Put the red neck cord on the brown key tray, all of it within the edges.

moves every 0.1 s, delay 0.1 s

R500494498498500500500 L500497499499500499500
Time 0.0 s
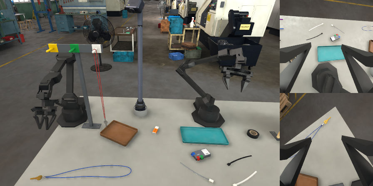C530 R378641407499579439415532543066 L619610441479577440403489520066

L494496498499503501500
L486495497498506502500
L474493495497511505500
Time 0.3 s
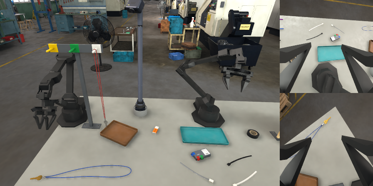C530 R378641407499579439415532543066 L619610441479577440403489520066

L465492493496515507500
L457491493496518508500
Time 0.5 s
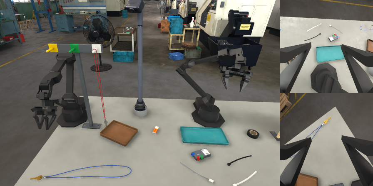C530 R378641407499579439415532543066 L616609440475576440404488525066

L453491493495519509500
L449491493495520510500
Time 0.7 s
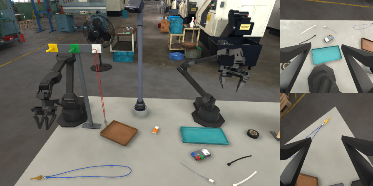C530 R378641407499579439415532543066 L610608439466574441407484533066

L446492493494521512500
L443490494494523512500
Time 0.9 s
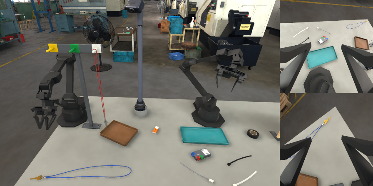C530 R378641407499579439415532543066 L603607438457571444412481543066

L441489494493523513500
L439487495494523513500
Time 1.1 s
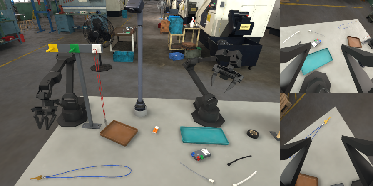C530 R378641407499579439415532543066 L594606437446566448419477554066

L436486497494522514500
L435486498494522514500
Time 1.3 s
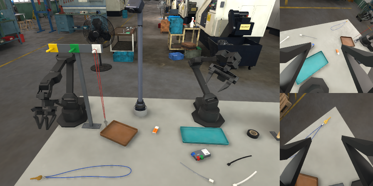C530 R378641407499579439415532543066 L585604436436561453428474565066

L435487498493521513500
L433488499493520513500
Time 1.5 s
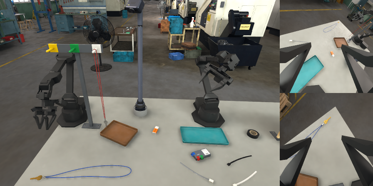C530 R378641407499579439415532543066 L578603436429556458436472571066

L429488501493519512500
L426487503493518512500
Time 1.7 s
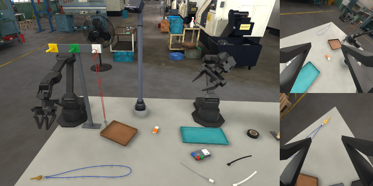C530 R378641407499579439415532543066 L568601436421550465446471579066

L424485504493517511500
L423481504492516511500
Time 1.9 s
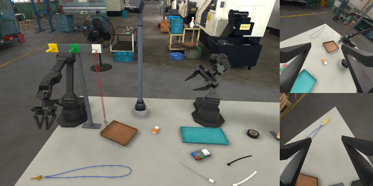C530 R378641407499579439415532543066 L554600436414543474459471587066

L421478503491515511500
L419478504491514511500
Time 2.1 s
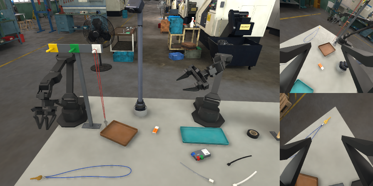C530 R378641407499579439415532543066 L545600436410539479466471590066

L418479505492512511500
L418479507492511511500
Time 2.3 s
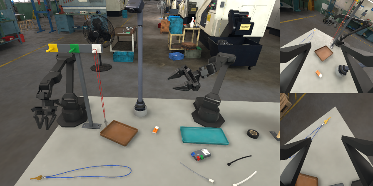C530 R378641407499579439415532543066 L530598437407533487478475594066

L419479510492510511500
L421478510492509511500
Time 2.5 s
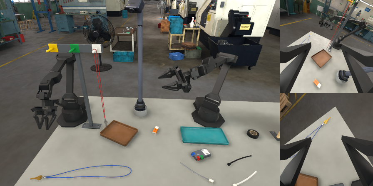C530 R378641407499579439415532543066 L517596438405528492485478596066

L424478510492509510500
L427478510492508510500
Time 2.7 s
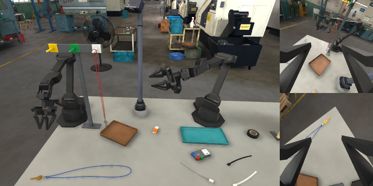C530 R378641407499579439415532543066 L505595439403524496491481598066

L429479512492507510500
L431480513492506510500
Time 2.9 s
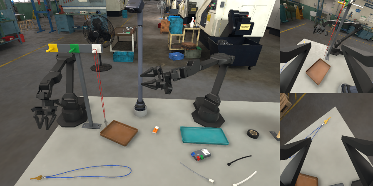C530 R378641407499579439415532543066 L493594440402520500496485599066

L433481513493506510500
L438480512493505510500
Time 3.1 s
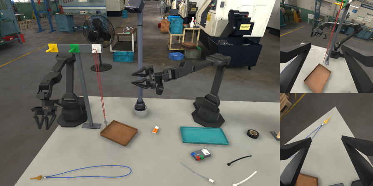C530 R378641407499579439415532543066 L482593442401517502500489599066

L444479510494504510500
L450478510494503509500
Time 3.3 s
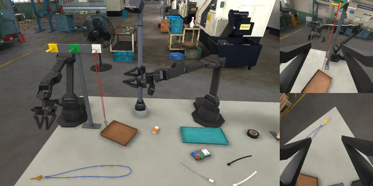C530 R378641407499579439415532543066 L474592443401514504503492600066

L456479511494503509500
L467480510495503508500
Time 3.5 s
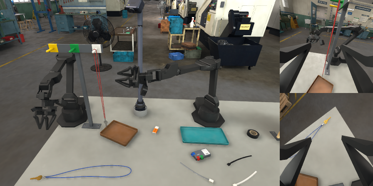C530 R378641407499579439415532543066 L463591444401510506506495600066

L480482508
hold
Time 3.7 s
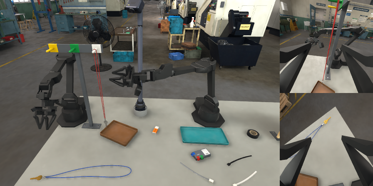C530 R378641407499579439415532543066 L457591446401508507507498600066

hold
L500483504499500504473
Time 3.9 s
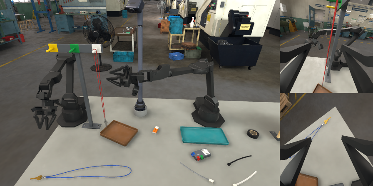C530 R378641407499579439415532543066 L455591446401507508508499600066

L493483509
L485483514
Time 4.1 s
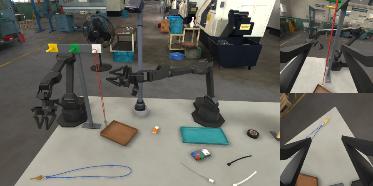C530 R378641407499579439415532543066 L454591446401506508508499600065

L476483517
L472483517
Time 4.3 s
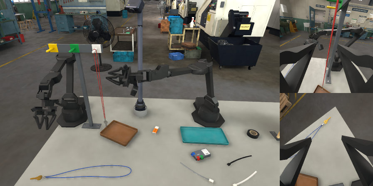C530 R378641407499579439415532543066 L453590447400506508507499600043

L471483513498501504500
L474483508
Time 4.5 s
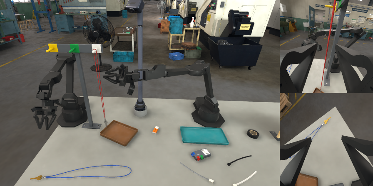C530 R378641407499579439415532543066 L448590449401506508508498600039

L477483505
L481482503498500504461
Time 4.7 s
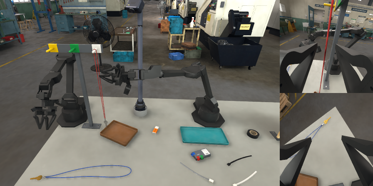C530 R378641407499579439415532543066 L443590451401506508508498600039

L488482504
hold
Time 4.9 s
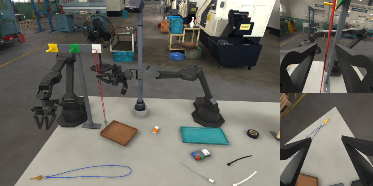C530 R378641407499579439415532543066 L440591450400505508508499600035

hold
hold
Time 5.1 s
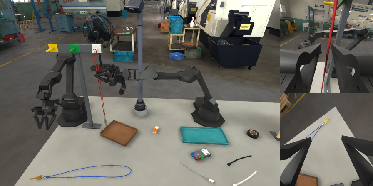C530 R378641407499579439415532543066 L438591450400505508508500600017

hold
hold
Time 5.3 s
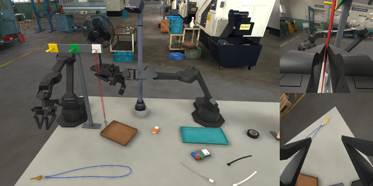C530 R378641407499579439415532543066 L438590450400505508508500600001

hold
L504478495500500505500
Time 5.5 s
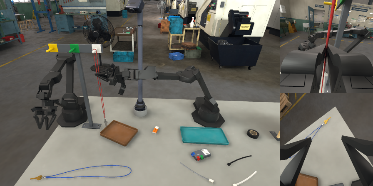C530 R378641407499579439415532543066 L438590450400505508508500600000

L506473485500499506500
L509468472500497507500
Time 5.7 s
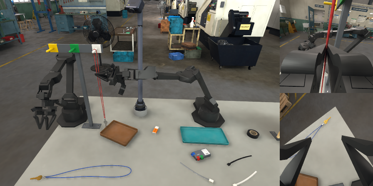C530 R378641407499579439415532543066 L437590450400505508508500600000

L513464459499495507500
L515462452499493507500
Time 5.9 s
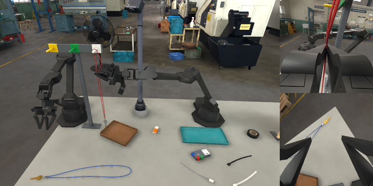C530 R378641407499579439415532543066 L437589450400504509509500600000

L516462451499493507500
L517462453499493507500
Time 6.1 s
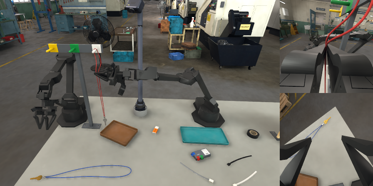C530 R378641407499579439415532543066 L439585441400502505505500600000

L518463455499493507500
L520465457499493506500
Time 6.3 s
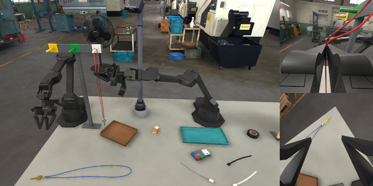C530 R378641407499579439415532543066 L441582434400500501501500600000

L521469458499493504500
L522472461498494503500
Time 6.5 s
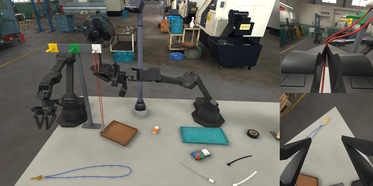C530 R378641407499579439415532543066 L442579427400498498498500600000

L523475466498494501500
L523477474498495499500
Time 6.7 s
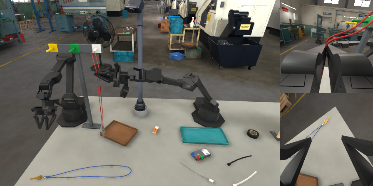C530 R378641407499579439415532543066 L445577421400498495495499600000

L524479483499496496500
L525483495499497493500
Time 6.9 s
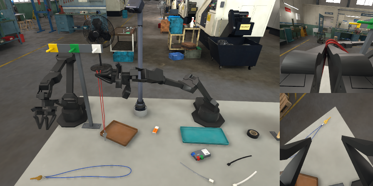C530 R378641407499579439415532543066 L447576416400499492492500600000

L527487505499499490500
L532485516499500488500
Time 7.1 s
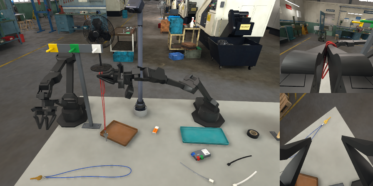C530 R378641407499579439415532543066 L449578413401505490490499600000

L537482525499501487500
L538486530500502485500
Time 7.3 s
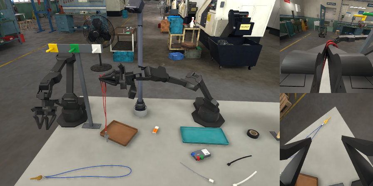C530 R378641407499579439415532543066 L452580415401513490490500600000

L535490536500502485500
L532493541500503484500
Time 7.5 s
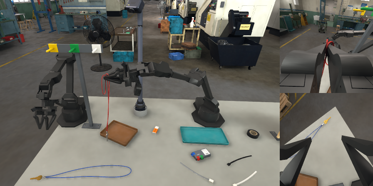C530 R378641407499579439415532543066 L457581417403523491491500600000

L529494544500503485500
L528495543499503485500
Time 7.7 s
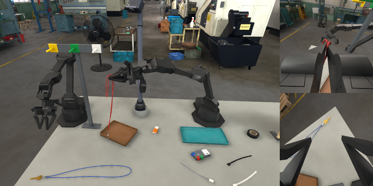C530 R378641407499579439415532543066 L460583420405530492491500600000

L528496539499503486500
L526496536499503488500
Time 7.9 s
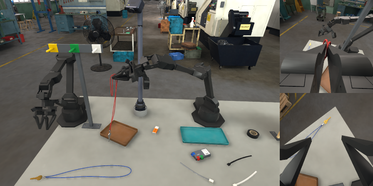C530 R378641407499579439415532543066 L464586428410542494493500600000

L524495532500502490500
L519490524500501494500
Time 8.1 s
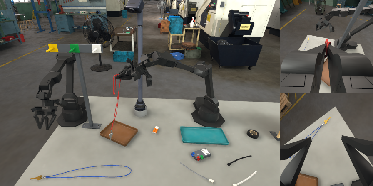C530 R378641407499579439415532543066 L467588432413549495495500600000

L514486516499501498500
hold
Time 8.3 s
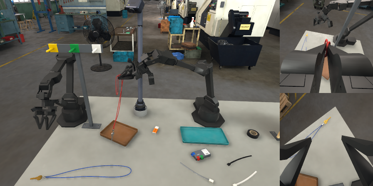C530 R378641407499579439415532543066 L470590436417556497496500600000

hold
hold
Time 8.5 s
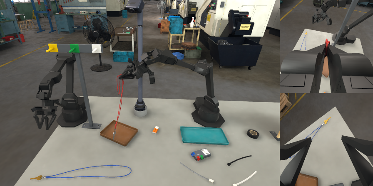C530 R378641407499579439415532543066 L470591437418558497496500600000

hold
hold
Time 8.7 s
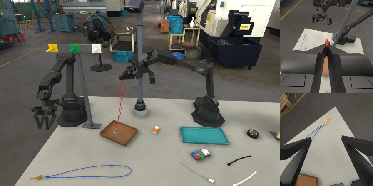C530 R378641407499579439415532543066 L470591437418558497496500600000

hold
hold
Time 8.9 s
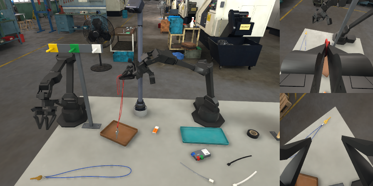C530 R378641407499579439415532543066 L470591437418558497496500600000

hold
hold
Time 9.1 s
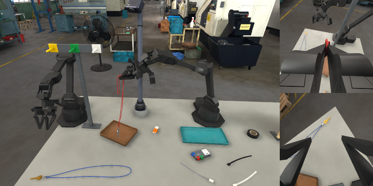C530 R378641407499579439415532543066 L470591437418558497496500600000

hold
hold
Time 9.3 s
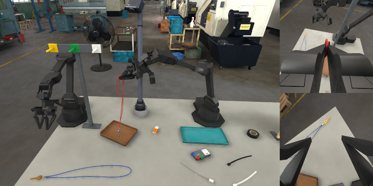C530 R378641407499579439415532543066 L470591437418558497496500600000

hold
hold
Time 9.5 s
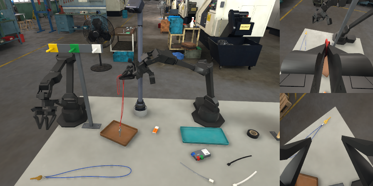C530 R378641407499579439415532543066 L470591437418558497496500600000

hold
hold
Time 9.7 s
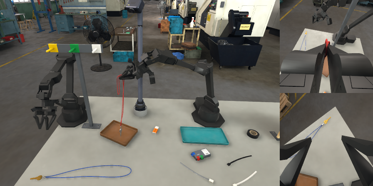C530 R378641407499579439415532543066 L470591437418558497496500600000

hold
hold
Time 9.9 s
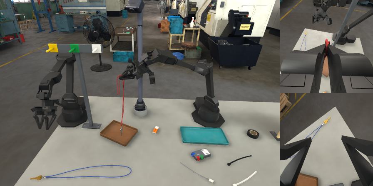C530 R378641407499579439415532543066 L470591437418558497496500600000

hold
hold
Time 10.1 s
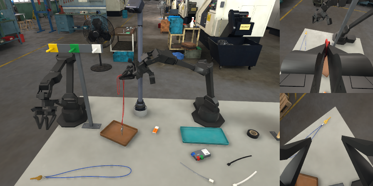C530 R378641407499579439415532543066 L470591437418558497496500600000

hold
hold
